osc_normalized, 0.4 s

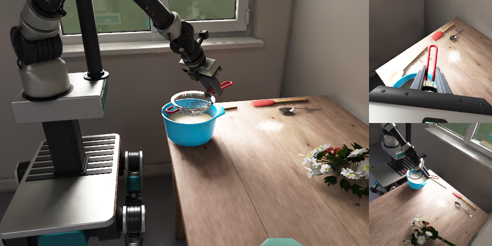R 13 557 156, -38 47 -79, 78 63 0, 31. Camera 988 308 579, -87 12 -48, 15 99 -1

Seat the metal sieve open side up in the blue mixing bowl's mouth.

[-0.136, -0.020, -0.227, 0.000, 0.000, 0.000, 1.00]
